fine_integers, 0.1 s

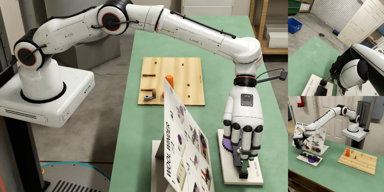R 835 -134 120, 2 -16 -99, 20 -97 16, 0, tips 21 55 176, 34 74 178, 9 77 178, -14 61 79, -31 59 72. Base. Camera 879 -1083 981, -29 76 -58, 94 34 -2
83548,-13402,12037,29648,3031,94,0,2111,5457,17606,3406,7409,17810,866,7650,17778,-1431,6067,7948,-3106,5931,7220,0,0,0

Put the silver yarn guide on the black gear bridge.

83566,-13371,11536,29646,3037,92,0,2327,6388,17325,3237,6767,17591,817,7254,17558,-1487,6053,7983,-3045,5926,7224,-11,-6,0
